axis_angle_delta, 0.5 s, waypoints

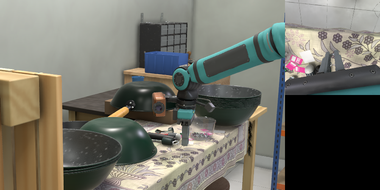R 695 333 30, 0 0 -100, -89 45 0, 13. Camera -719 845 492, 95 -24 -20, -24 -97 2

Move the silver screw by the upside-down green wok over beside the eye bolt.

position: 0.3 -0.6 -1.6; gripper: 0.9
